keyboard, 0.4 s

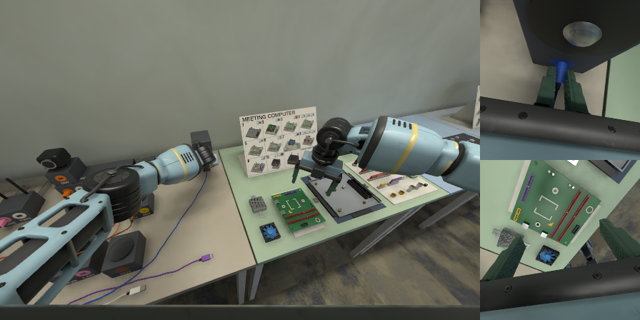R 248 429 370, 0 100 0, 87 0 -49, 106. L -174 546 607, -18 76 62, 96 -1 29, 13. Base. Head 0 40. Camera 591, 0 64 76, 100 0 0

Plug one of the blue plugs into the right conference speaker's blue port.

L> z12
